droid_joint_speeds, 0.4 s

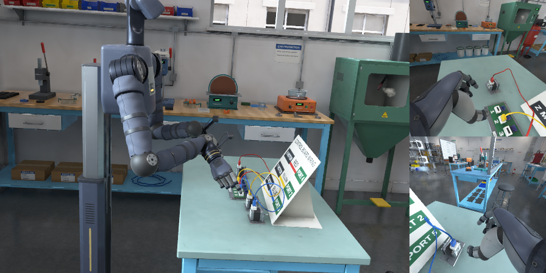R joints 17 27 -52 108 -26 -104 136, 500 -218 136, 59 -2 -81, 13 -98 12, 38, tips 15 10 124, 15 83 125, 6 43 74, -10 40 65, -21 38 58. L joints 3 13 -45 115 -46 -112 137, 428 185 152, 63 10 -77, 10 -99 -4, 38, tips 15 -11 124, 15 -83 125, 6 -44 74, -10 -40 66, -21 -40 59. Torso joints 889. Base. Camera 416 -1629 679, -4 97 -24, 100 5 6

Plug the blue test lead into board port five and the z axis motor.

[-0.22, 0.44, -0.06, 0.56, 0.04, -0.18, -0.26, 0.60, 0.000, 0.000, 0.000, 0.000, 0.000, 0.000, 0.000, 0.000, 0.000, 0.000, 0.000, 0.002, -0.001, 0.002, 0.001, 0.00, 0.00, 0.00, -0.01, 0.00, 0.01, 0.00, 0.61, 0.000, 0.000, 0.000, 0.000, 0.000, 0.000, 0.000, 0.000, 0.000, 0.000, 0.000, 0.000, 0.000, 0.000, 0.000, 0.002, 0.000, 0.000, 0.000]
